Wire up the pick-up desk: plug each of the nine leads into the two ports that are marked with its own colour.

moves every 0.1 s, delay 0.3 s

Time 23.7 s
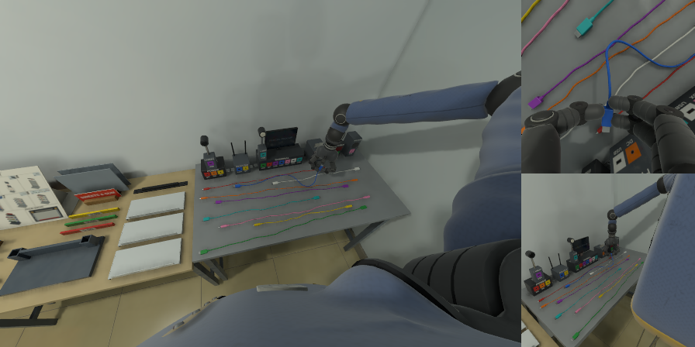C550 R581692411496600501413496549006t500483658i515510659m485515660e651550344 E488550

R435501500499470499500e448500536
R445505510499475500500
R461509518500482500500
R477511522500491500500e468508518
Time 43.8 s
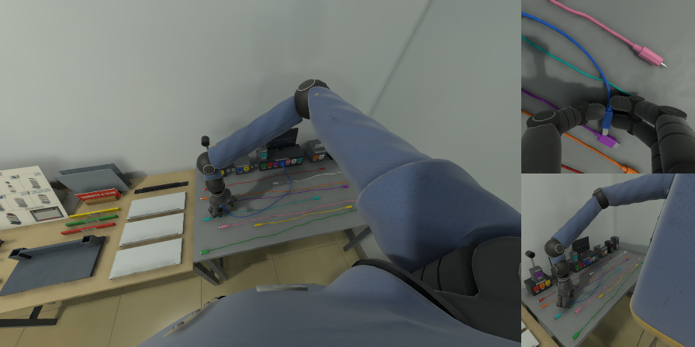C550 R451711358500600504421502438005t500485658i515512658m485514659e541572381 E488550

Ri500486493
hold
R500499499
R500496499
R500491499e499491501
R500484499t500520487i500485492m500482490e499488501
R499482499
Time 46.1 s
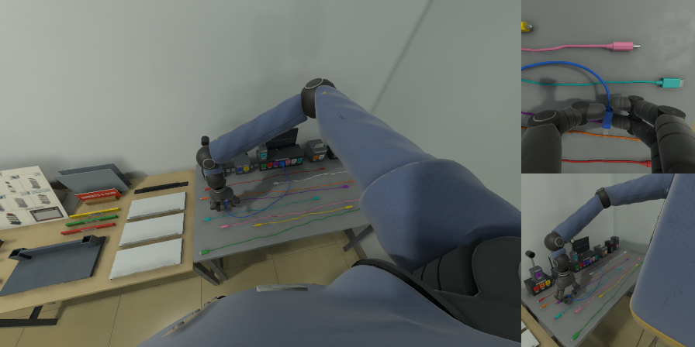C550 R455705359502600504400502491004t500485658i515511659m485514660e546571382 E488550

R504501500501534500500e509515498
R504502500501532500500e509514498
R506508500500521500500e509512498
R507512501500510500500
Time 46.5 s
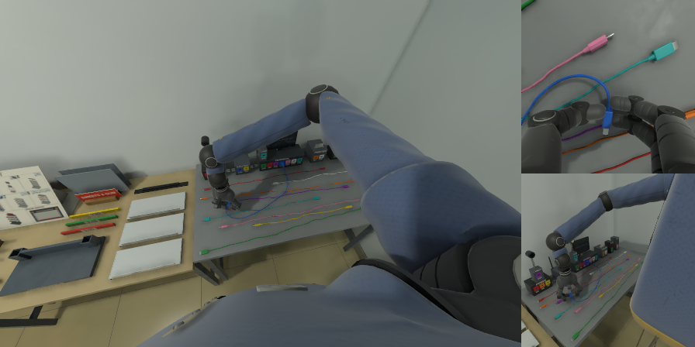C550 R457705359502600503408501539004t500485658i515511659m485514660e550576381 E488550

R506513500
R502509500501501500500
R500504499
hold
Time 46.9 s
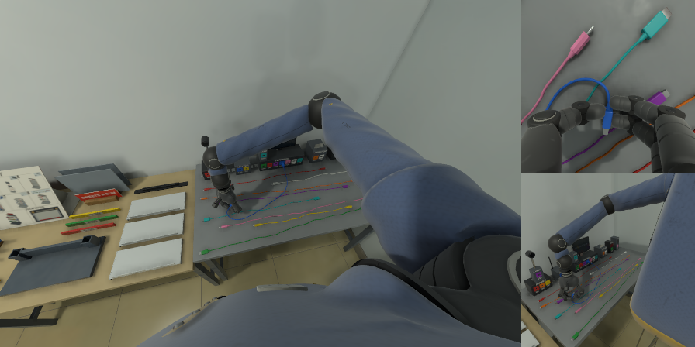C550 R459709360503600502421501562004t500485658i515511659m485514660e553581380 E488550

hold
hold
Rt500518488i500487493m500483491
Rt500508494i500496497m500493496
R499499499t500496499i500506500m500504499
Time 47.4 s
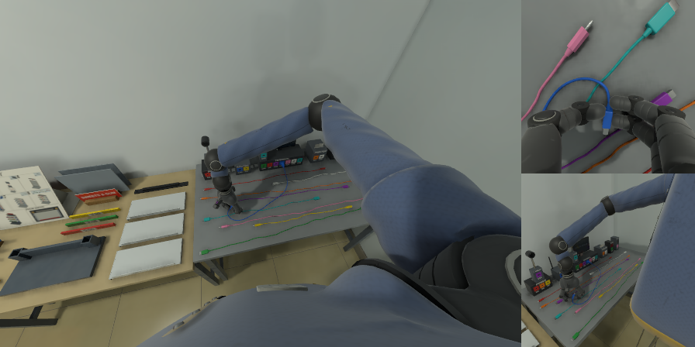C550 R460711360503600503422500562004t500485658i515511659m485514660e554583380 E488550

Rt500492501i500510501m500508500
Rt500491501i500511501m500508500
Ri500507501m500506501
Rt500498500m500502500
Ri500500501
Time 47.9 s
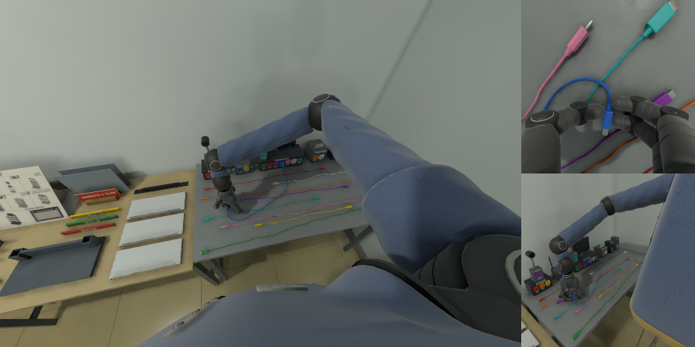C550 R460711360503600503421500562011t500482658i515515659m485517659e554583380 E488550

Ri500499500
hold
R500497499
R500492499
R499485499
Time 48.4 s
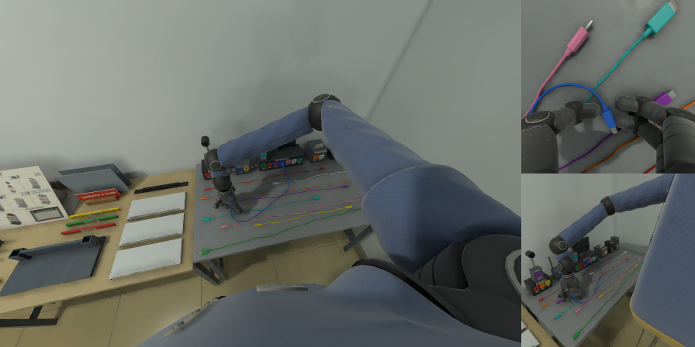C550 R460711360503600503421500562023t500477658i515522660m485522660e554583380 E488550

R499477499e501481504
R499476499e498473505
R499481499e495474504
R499489499e497481503
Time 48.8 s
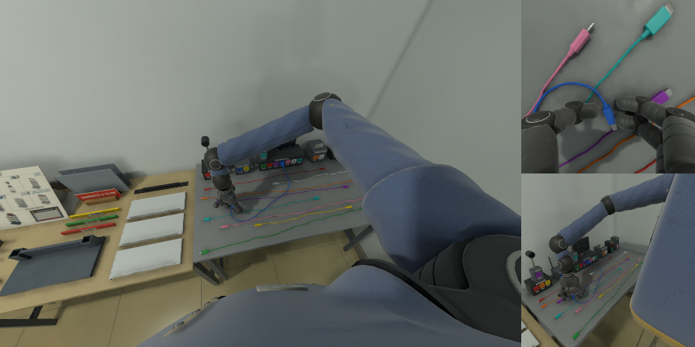C550 R460708360502600503422500562022t500477658i515521660m485522660e554581380 E488550

R500495498
hold
R499499499
hold
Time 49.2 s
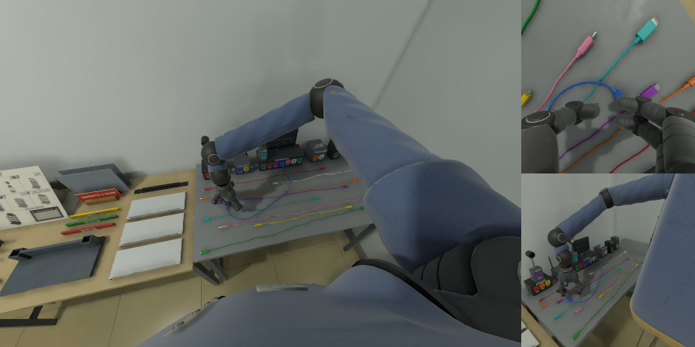C550 R460701360502600503421500562022t500477658i515521660m485522660e553571382 E488550

hold
R498499499500496500500
R497499499500490500500
R495499498500481500500
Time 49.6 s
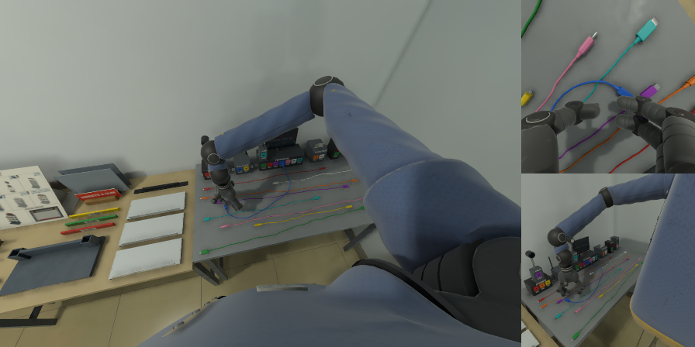C550 R460700360503600503421500562022t500477658i515521660m485522660e552570382 E488550

R493498498500474500500e495491501
R493498498500470500500e494489501
R492498498500468500500e494489501
R492499498500468500500e491492500
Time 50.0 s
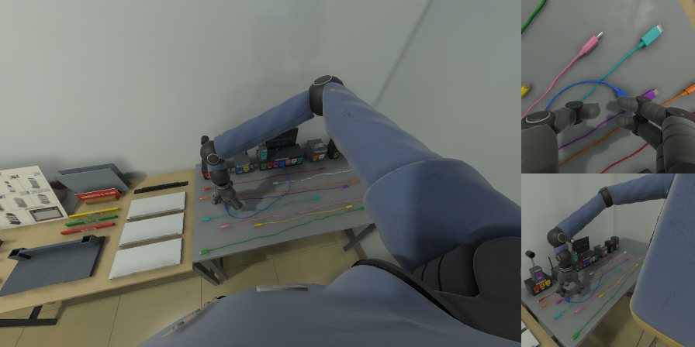C550 R459700360502600503413500550022t500477658i515521660m485522660e551569382 E488550

R492499498500469500500e492493500
R492499498499470500500e493493500
R493499498499472500500e493492500
R495499499500480500500
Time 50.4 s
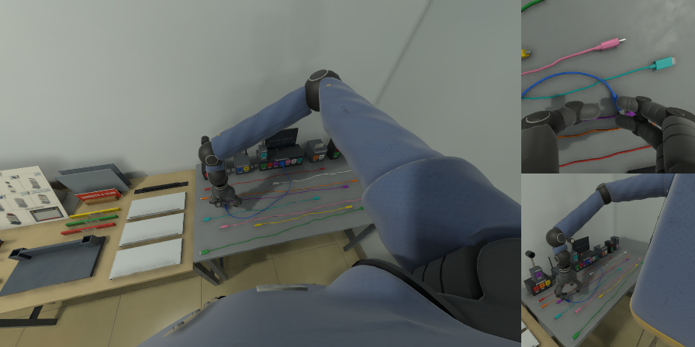C550 R456700360500600504400500507022t500477658i515521660m485522660e547565382 E488550

R497499498500488500500
R498498498500494500500
hold
R499499499
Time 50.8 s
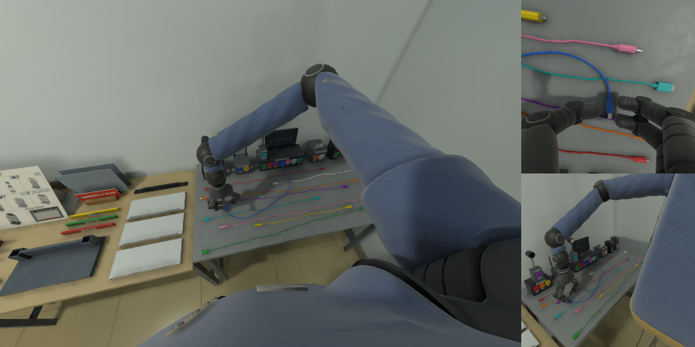C550 R453700359499600503405500470022t500477658i515521660m485522660e544561382 E488550

hold
R499500500
R498503502499500500500
R497508504498500499500
R497515505498500499500
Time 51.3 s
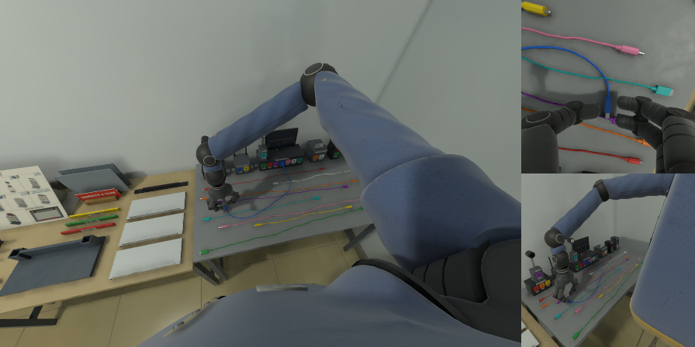C550 R453700359499600503406500465022t500477658i515521660m485522660e544561382 E488550

R497517504499499499500
R495512501
R491505497500500500500
R489500495
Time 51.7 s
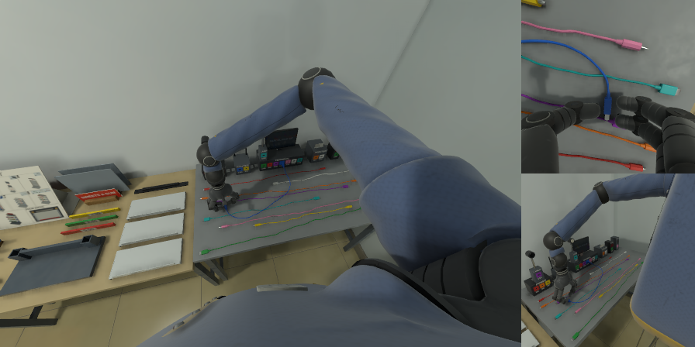C550 R452705361500600500407500464022t500477658i515521660m485522660e543564382 E488550

R490497495
R496492494
R503488493e503492501
R506488494e505492501
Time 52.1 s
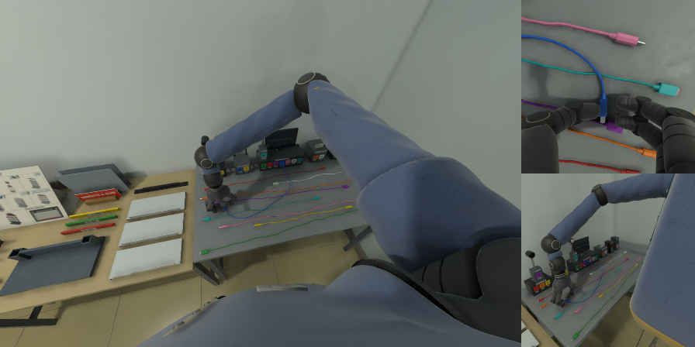C550 R449707361500600500407500464022t500477658i515521660m485522660e540567381 E488550

R504491496e505494501
hold
R500498499
hold
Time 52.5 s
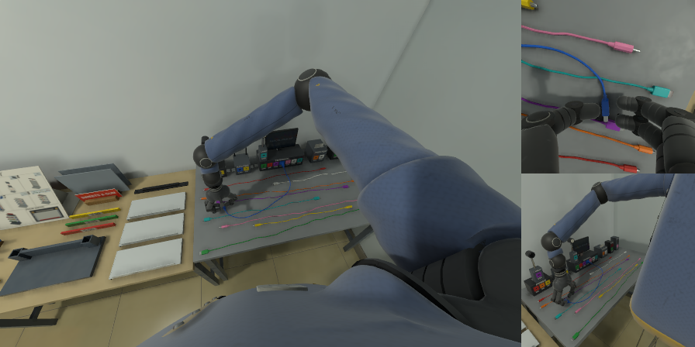C550 R450704358500600500407500464022t500477658i515521660m485522660e540565382 E488550

hold
R501507499502495499500
R503514499504490499500
R502517499504492499500
R501514499t500504500i500496500m500496500
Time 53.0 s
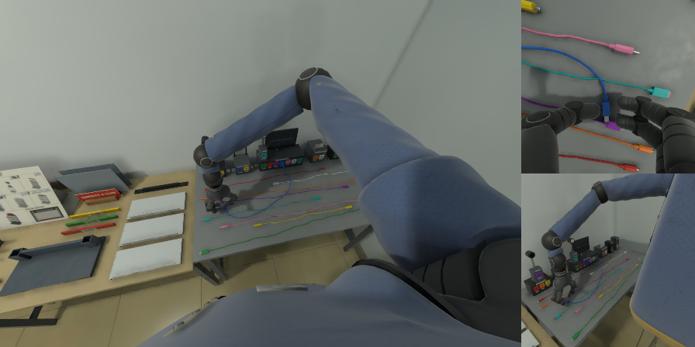C550 R450703358500600500407500464022t500477658i515521660m485522660e541564382 E488550

R500511499t500505500i500495500m500495500
R500506499500500500500i500495500
R500502499t500504500i500495500m500495500
Rt500503500i500496500m500495500
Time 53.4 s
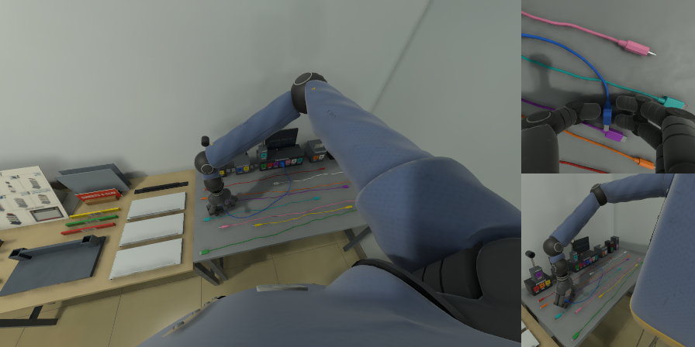C550 R451710359501600504411503455019t500479658i515520660m485520660e538567381 E488550

Rt500503500i500496500
Rt500498500i500496501m500501500
Ri500496501
Rt500500499i500501501m500499500
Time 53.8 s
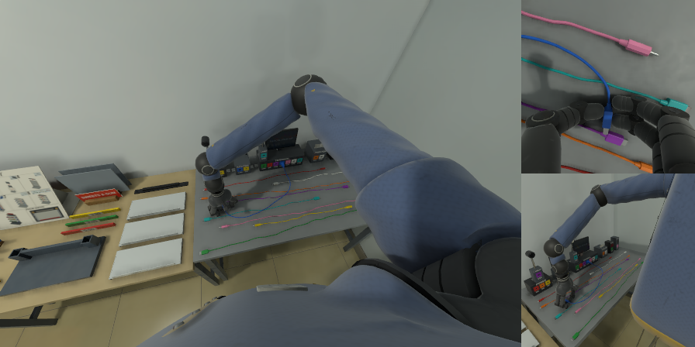C550 R451711359501600504411503455009t500483659i515514659m485515660e538568381 E488550

Rt500509496i500496498m500492497
Rt500517491i500491494m500486493
Rt500521487i500485491m500483490
Rm500483491
